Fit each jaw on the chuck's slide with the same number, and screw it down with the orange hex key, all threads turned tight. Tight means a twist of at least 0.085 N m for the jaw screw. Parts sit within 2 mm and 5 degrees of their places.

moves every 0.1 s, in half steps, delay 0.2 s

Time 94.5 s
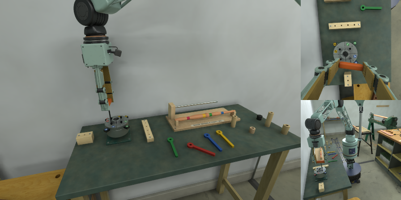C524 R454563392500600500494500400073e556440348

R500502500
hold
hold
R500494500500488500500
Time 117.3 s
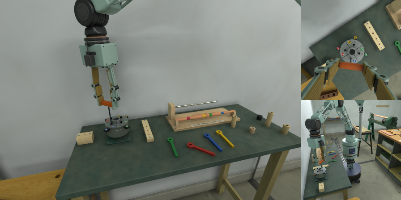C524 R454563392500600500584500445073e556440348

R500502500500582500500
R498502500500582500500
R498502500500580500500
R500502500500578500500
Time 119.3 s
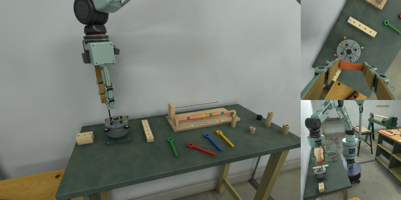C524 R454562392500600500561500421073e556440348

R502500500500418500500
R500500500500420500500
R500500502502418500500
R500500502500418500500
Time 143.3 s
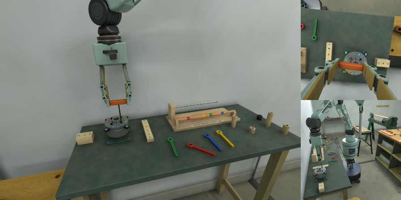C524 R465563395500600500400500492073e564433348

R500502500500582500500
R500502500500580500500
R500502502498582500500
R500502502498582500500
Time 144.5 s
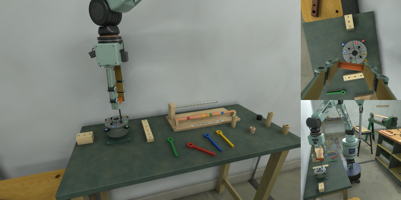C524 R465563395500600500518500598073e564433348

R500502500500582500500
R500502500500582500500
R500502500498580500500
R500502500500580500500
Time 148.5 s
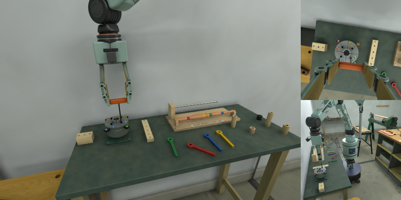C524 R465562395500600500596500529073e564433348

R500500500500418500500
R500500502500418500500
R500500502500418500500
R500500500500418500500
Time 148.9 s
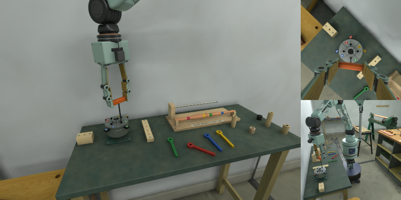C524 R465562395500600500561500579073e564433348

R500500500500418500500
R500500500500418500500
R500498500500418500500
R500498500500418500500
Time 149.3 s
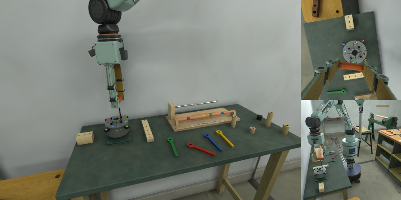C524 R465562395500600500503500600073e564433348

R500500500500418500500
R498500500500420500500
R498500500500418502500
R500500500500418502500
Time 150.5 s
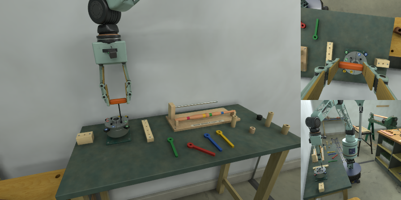C524 R465562395500600500403500477073e564433348

R500508500500510500500
R500504500500534500500
R500502500500554500500
R500502502500572500500
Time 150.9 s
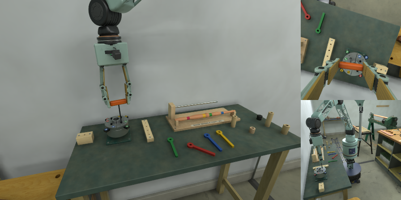C524 R465563395500600500405500469073e564433348

R500502502500580500500
R500502502500582500500
R500502500500582500500
R500502500500582500500
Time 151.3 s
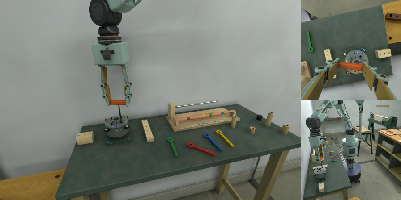C524 R465563395499600500402500522073e564433348

R500502500500580498500
R500502500500580498500
R500502500500582500500
R502502500500582500500
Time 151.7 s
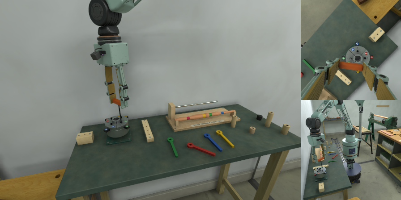C524 R465563395500600500433500574073e564433348

R500502502498580500500
R500502500498580500500
R500502500500582500500
R500502498500582500500
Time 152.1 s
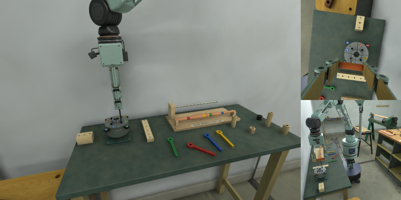C524 R465563395500600500488500599073e564433348

R500502500500580500500
R500502500498580500500
R500502500500582500500
R500502500500582500500
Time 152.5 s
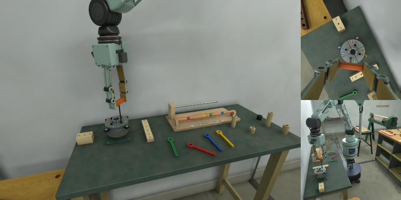C524 R465563395500600500547500588073e564433348

R500502500500580500500
R500502500500580500500
R500502500500582500500
R500502500500582500500
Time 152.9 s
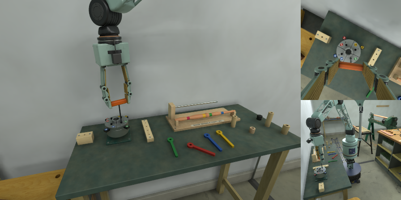C524 R465563395500600500589500545073e564433348

R500502500500582500500
R500502500500582500500
R500502500500580500500
R500502500500580500500
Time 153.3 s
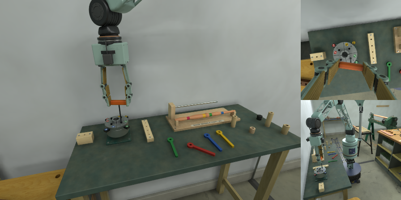C524 R465563395500600500599500485073e564433348

R498502500500582500500
R498502500500582500500
R500502500500580500500
R500502500500580500500
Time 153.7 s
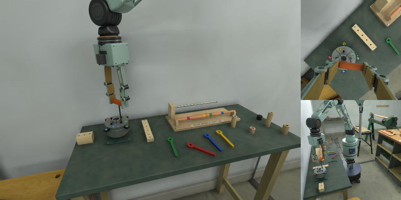C524 R465563395500600500572500430073e564433348

R500502500500582500500
R498502500500582500500
R500502500500578500500
R500502500500568500500
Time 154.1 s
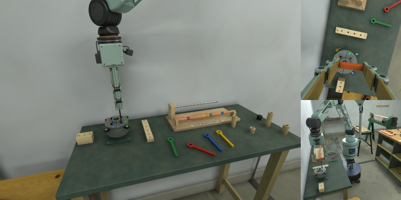C524 R465563395500600500519500402073e564433348

R500502500500552500500
R500502500500528500500
hold
hold
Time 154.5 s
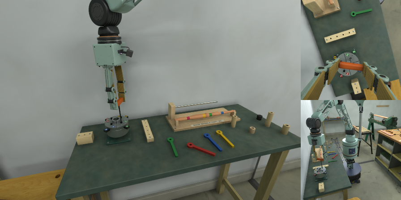C524 R465563395500600500474500404073e564433348

R500494500500488500500
R500486500500472500500
R500486500500448500500
R500496500500428498500
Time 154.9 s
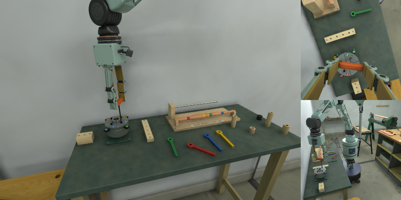C524 R465563395499600500478500402073e564433348

R500504500500418498500
R500502500500418500500
R502498500500418500500
R502498500500418500500
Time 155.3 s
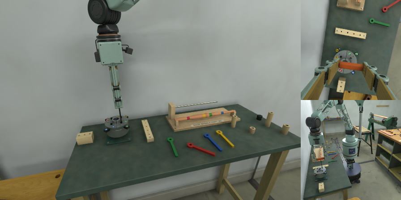C524 R465562395500600500532500405073e564433348

R500500500500420500500
R500500500500420500500
R500500500500418500500
R500500500500418500500
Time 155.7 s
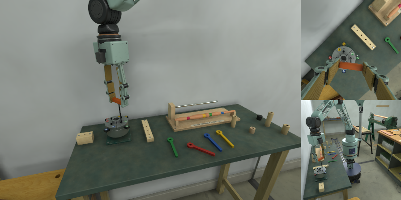C524 R465562395500600500580500440073e564433348

R500500500500418500500
R500500502500418500500
R500500502500418500500
R500498500500418500500
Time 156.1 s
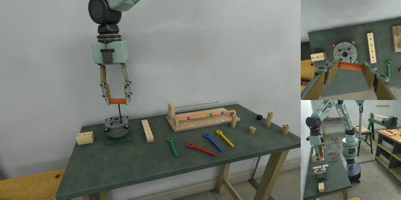C524 R465562395500600500600500499073e564433348

R502498500500418500500
R502500500500418500500
R500500502500418500500
R498500502500418500500
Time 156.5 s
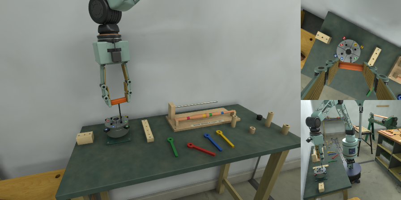C524 R465562395500600500582500557073e564433348

R500500500500418500500
R500500500500418500500
R500498500502418500500
R500498500502418500500
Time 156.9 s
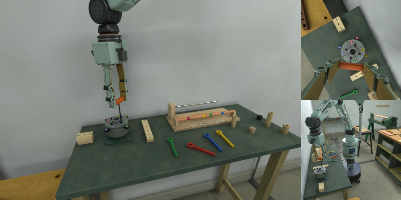C524 R465562395500600500534500594073e564433348

R500500500500418500500
R498500500500418500500
R498500500500418500500
R500500500500418500500
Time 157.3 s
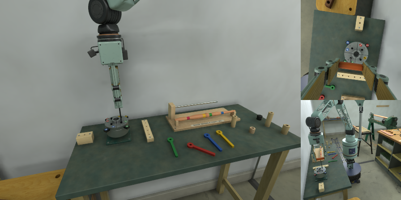C524 R465562395500600500473500596073e564433348

R500500500500418500500
R500500500500418500500
R500498500500420500500
R500500500500418500500
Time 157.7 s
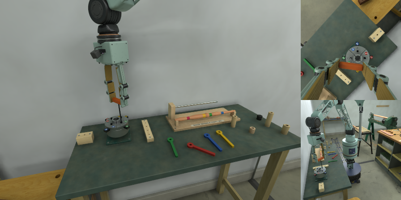C524 R465562395500600500422500562073e564433348

R498500500500418500500
R498500500500418500500
R500500498500422500500
R502502498500430500500
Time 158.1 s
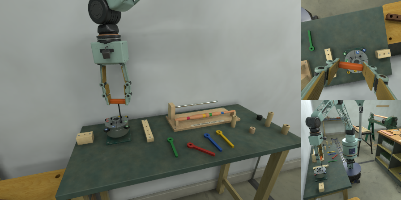C524 R465562395500600500400500505073e564433348

R500506500500452500500
R500508500500480500500
R500508500500508500500
R500504500500534500500
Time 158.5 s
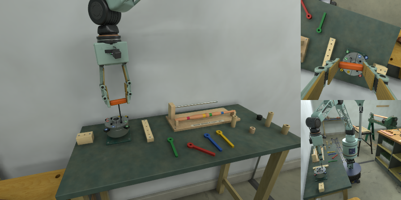C524 R465563395500600500407500462073e564433348

R500502500500556500500
R500502500500572500500
R500502500500578500500
R500502502500580500500
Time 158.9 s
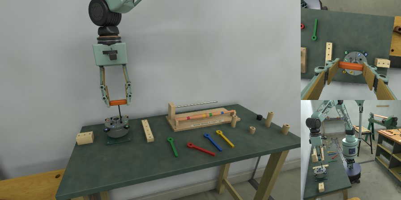C524 R465563395500600500400500492073e564434348

R500502502500582500500
R500502502500582500500
R500502500500582500500
R500502500500582500500
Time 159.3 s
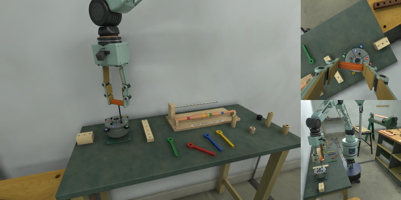C524 R465563395500600500414499550073e564433348

R500502500500580500500
R500502502500580500500
R500502502500582500500
R500502500500582500500
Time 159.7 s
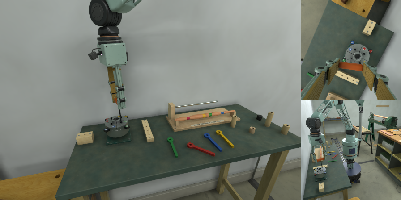C524 R465563395500600500458500591073e564433348

R500502500500580500500
R500502500500580500500
R502502500500582500500
R500502500500582500500
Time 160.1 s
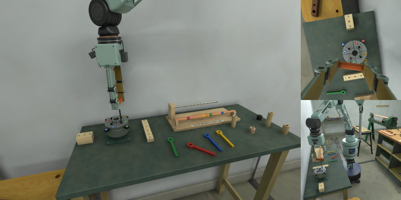C524 R465563395500600500518500598073e564434348

R500502500500580500500
R500502500500580500500
R500502500500582500500
R500502500500582500500
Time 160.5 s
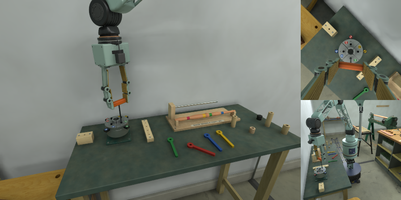C524 R465564395500600500571500570073e564433348

R500502500500582500500
R500502500500580500500
R500502500500580500500
R500502500500582500500
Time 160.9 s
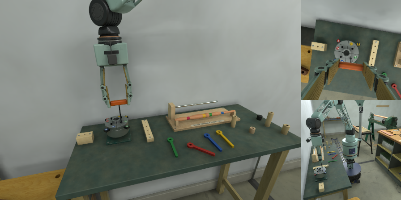C524 R465564395500600500599500516073e564433348

R500502500500582500500
R500502500500580500500
R500502500500580500500
R498502500500582500500
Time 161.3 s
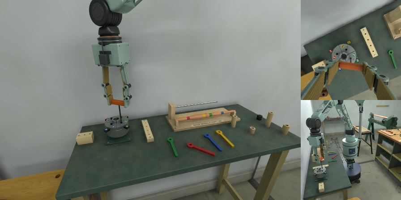C524 R465564395500600500590500456073e564433348

R498502500500582498500
R498502500500580500500
R500502500500580500500
R500502500500582502500
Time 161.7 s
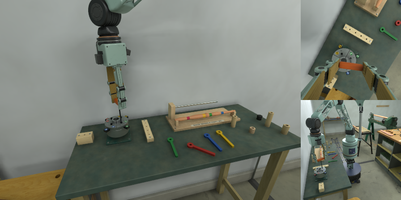C524 R465564395501600500548499412073e563434348

R500502500500578500500
R500502500500568500500
R500502500500552500500
R500502500500528500500
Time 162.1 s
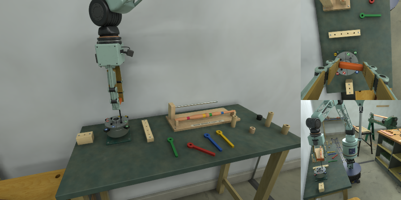C524 R465564395500600500491500400073e564433348

hold
hold
R500494500500488498500
R500486500500472498500
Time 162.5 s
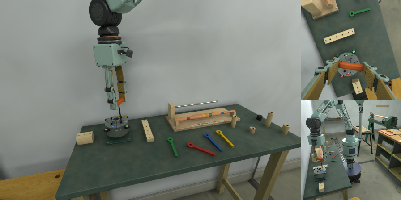C524 R465564395499600500473500404073e564433348

R500488500500448500500
R500496498500428502500
R500502500500420500500
R502500500500420500500
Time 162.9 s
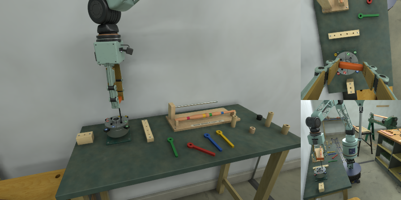C524 R465562395500600500501500400073e564433348

R500500500500418500500
R502498500500418500500
R500500500500418500500
R500500500500418500500
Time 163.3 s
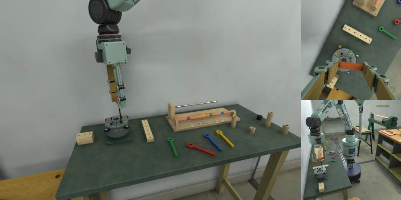C524 R465562395500600500559500419073e564433348

R500500500500418500500
R502500500500418500500
R500498502500420500500
R500498502500418500500
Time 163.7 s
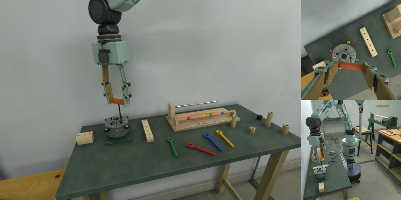C524 R465562395500600500595500468073e564433348

R500500502500418500500
R500500500500418500500
R500500500500418500500
R500500500502418500500
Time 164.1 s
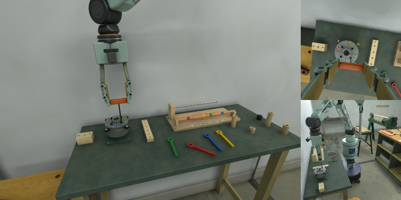C524 R465562395500600500596500529073e564433348

R500500502502418500500
R500498500500418500500
R500500500500418500500
R500500500500418500500
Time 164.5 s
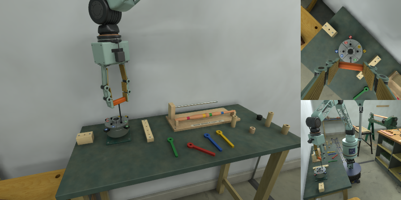C524 R465562395500600500561500579073e564433348

R500500500500418500500
R498498502500418500500
R498500502500418500500
R500500500500418500500
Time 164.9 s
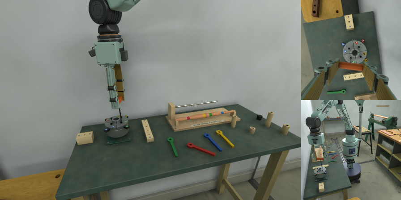C524 R465562395500600500503500600073e564433348

R500500498500418500500
R500498500500418500500
R500500500500418500500
R500500500500418500500
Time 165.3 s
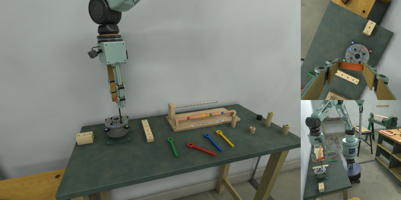C524 R465562395500600500444500583073e564433348

R500500500500420500500
R500500500500418500500
R500500500500418500500
R500500498500418500500
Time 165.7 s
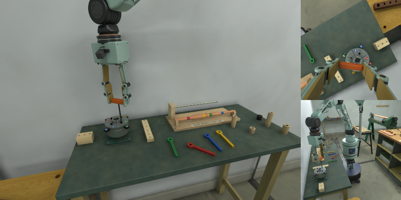C524 R465562395500600500407500536073e564433348

R498500498500422500500
R500502500500430500500
R500506500500452500500
R500510500500480502500
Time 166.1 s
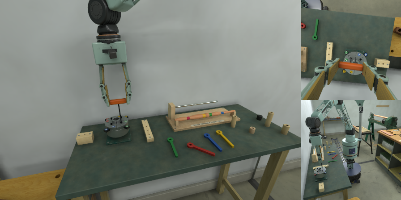C524 R465562395500600500403500477073e564434348

R500508500500508502500
R500502500500534500500
R498502500500554498500
R500502500500570500500
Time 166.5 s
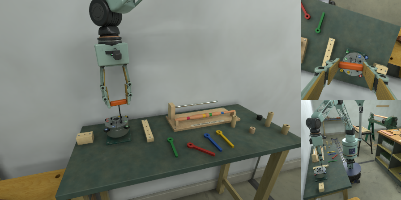C524 R465564395499600500405499469073e564433348

R500502500500580500500
R500502502500582500500
R500502502498582500500
R500502500500582500500
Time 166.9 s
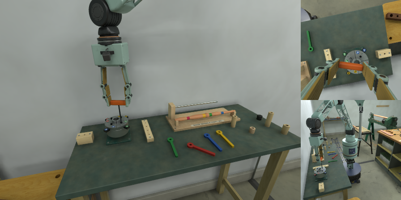C524 R465564395500600500402500522073e563433348

R502502500500580500500
R500502500500580498500
R500502502498582500500
R500502500500582500500
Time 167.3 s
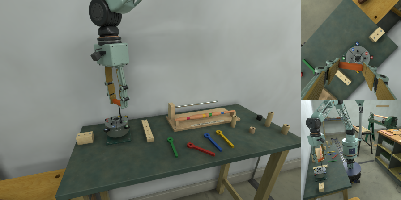C524 R465564395500600500432500574073e564433348

R500502500500580500500
R500502500500580500500
R500502500500582500500
R500502500500582500500
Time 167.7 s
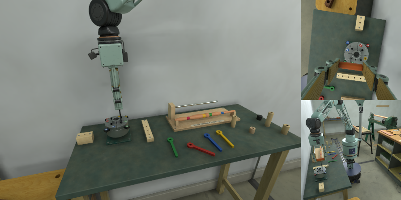C524 R465564395500600500487500599073e564434348

R500502500500580500500
R500502500500580500500
R500502500498582500500
R500502500500582500500
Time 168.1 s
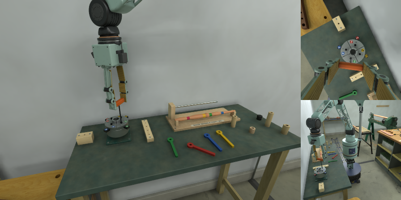C524 R465564395500600500547500588073e564433348

R500502500500580500500
R500502500500580500500
R500502500500582500500
R500502500500582500500
